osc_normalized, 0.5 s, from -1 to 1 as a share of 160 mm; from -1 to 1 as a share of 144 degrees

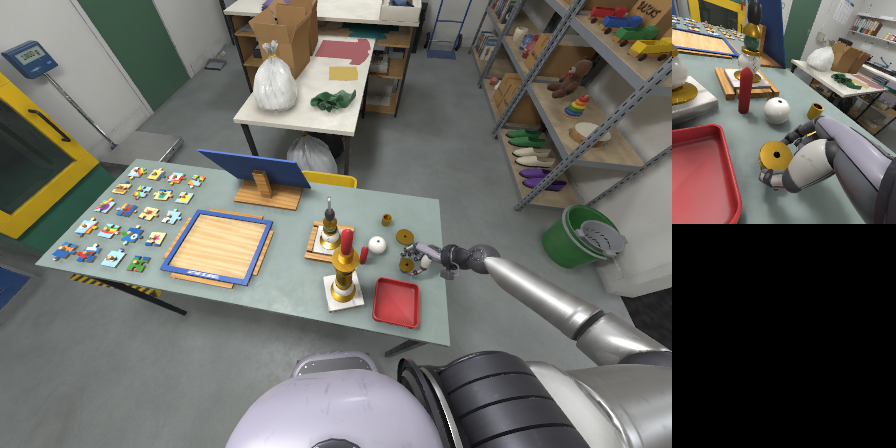R 380 -245 36, -16 48 -86, 95 32 0, 25, tips 14 14 105, 12 65 106, 6 38 53, -9 36 46. Base. Head -5 57. Camera 120 -9 680, 55 -5 -83, -9 -100 0

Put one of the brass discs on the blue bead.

[-0.002, 0.002, 0.001, 0.001, 0.000, 0.016, 0.21, 0.006, -0.085, 0.007, -0.007, 0.078, 0.006, 0.000, 0.000, 0.000, 0.000, 0.000, 0.000, 0.000, 0.000, 0.000, 0.000, 0.000]
